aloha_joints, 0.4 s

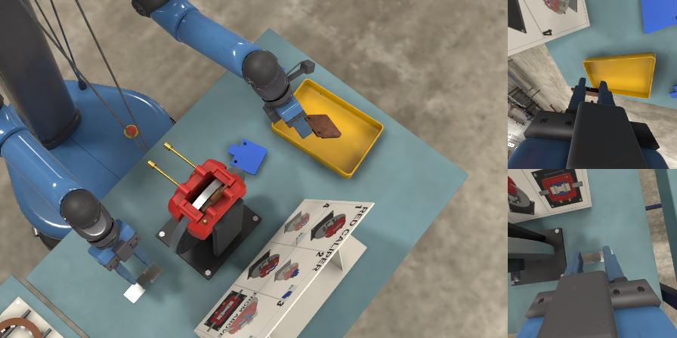R joints 5 0 97 4 -61 -6, 563 -245 125, 57 1 -82, 0 -100 0, 40. L joints -2 17 90 -10 -79 -110, 640 232 197, 47 15 -87, -83 40 -38, 26. Torso joints 768. Base. Camera 950 -411 1716, -20 30 -93, 77 64 4
[-0.040, 0.290, 1.572, -0.175, -1.371, -1.916, 0.27, 0.086, -0.003, 1.685, 0.062, -1.072, -0.102, 0.43, 0.768, 0.000, 0.000, 0.000]

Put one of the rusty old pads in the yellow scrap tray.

[0.021, 0.305, 1.388, -0.223, -1.188, -2.222, 0.00, 0.086, -0.004, 1.686, 0.063, -1.072, -0.102, 0.43, 0.768, 0.000, 0.000, 0.000]
